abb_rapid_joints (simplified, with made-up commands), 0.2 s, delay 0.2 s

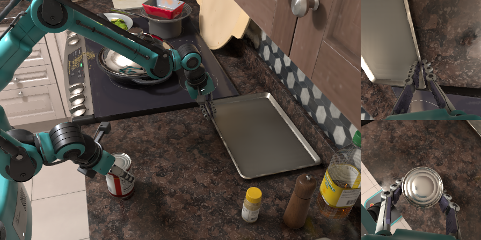R joints -11 7 156 16 64 147, 399 -42 68, 38 33 -87, 65 -76 0, 74. L joints 2 51 127 1 71 89, 746 193 22, 32 0 -95, -95 0 -32, 8. Torso joints 194. Camera 395 -735 828, 19 74 -65, 97 -25 0
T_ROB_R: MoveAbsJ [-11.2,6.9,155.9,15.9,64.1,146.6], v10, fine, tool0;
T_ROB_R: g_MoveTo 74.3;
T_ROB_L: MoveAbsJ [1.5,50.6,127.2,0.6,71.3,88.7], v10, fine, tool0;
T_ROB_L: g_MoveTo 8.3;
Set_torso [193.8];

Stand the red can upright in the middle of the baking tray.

T_ROB_R: MoveAbsJ [-11.5,7.5,155.9,15.8,64.0,146.9], v20, fine, tool0;
T_ROB_R: g_MoveTo 63.7;
T_ROB_L: MoveAbsJ [1.7,51.0,127.0,0.4,71.0,88.9], v20, fine, tool0;
T_ROB_L: g_MoveTo 0.0;
